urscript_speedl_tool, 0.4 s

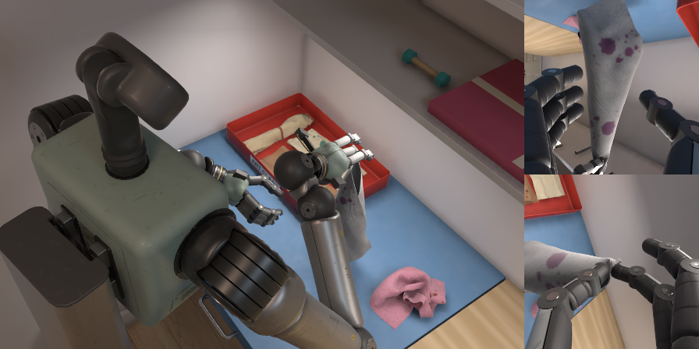R 199 949 939, 58 53 63, 57 -81 15, 0, tips 0 -11 145, 23 40 151, 0 6 144, -23 37 150. L 37 1143 980, 89 43 -16, 17 0 98, 59, tips 0 39 145, 23 -37 147, 0 -38 147, -23 -38 147. Base. Camera 1349, 0 73 69, 100 -1 0

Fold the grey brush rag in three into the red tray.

speedl(in_tool([0.004, -0.004, 0.003, 0.03, 0.03, -0.60]), a=5) # right
rq_move(255) # right
set_thumb([0.000, 0.000, 0.000]) # right
set_index([0.000, -0.009, -0.002]) # right
set_middle([0.000, 0.000, 0.000]) # right
set_ring([0.000, -0.006, -0.002]) # right
speedl(in_tool([0.000, 0.000, 0.000, 0.00, 0.00, 0.00]), a=5) # left
rq_move(134) # left
set_thumb([0.000, 0.000, 0.000]) # left
set_index([0.000, 0.000, 0.000]) # left
set_middle([0.000, 0.000, 0.000]) # left
set_ring([0.000, 0.000, 0.000]) # left
set_base([0.000, 0.000, 0.000])
